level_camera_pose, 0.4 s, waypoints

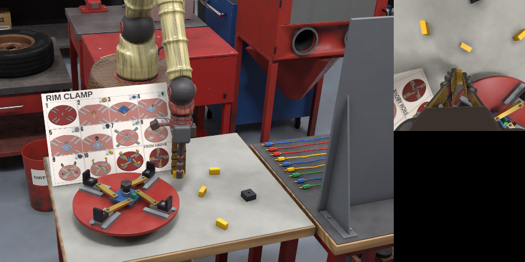R -14 963 1538, 0 100 -1, 15 -1 -99, 14. Base. Camera 1041, 2 47 88, 100 -4 0
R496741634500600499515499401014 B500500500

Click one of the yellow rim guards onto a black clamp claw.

R479722632500600500467500406008
